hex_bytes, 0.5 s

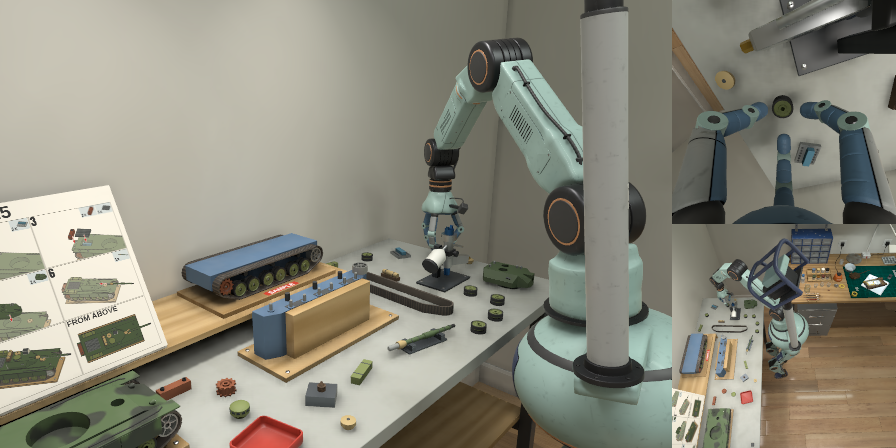R 279 473 1397, 1 100 -6, -100 1 0, 43, tips 0 -30 147, 26 15 146, -25 15 146. Base. Camera 530, 0 28 96, 100 0 0

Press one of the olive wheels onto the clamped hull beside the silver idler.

7D280C9CF800800800C5C80085D7FF7C17DD8038447E47FF800800800
